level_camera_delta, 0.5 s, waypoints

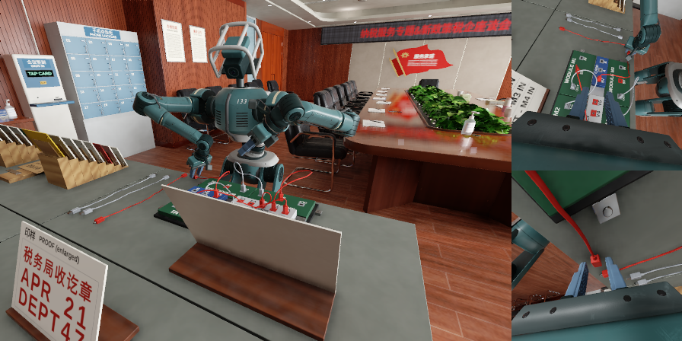R -306 484 1119, -37 87 32, -64 1 -77, 33. L -36 244 764, -64 69 33, 46 0 89, 30. Base. Camera 512, 0 38 92, 100 1 0

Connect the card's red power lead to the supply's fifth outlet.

R500505500500500500467 L500500500 B500500500
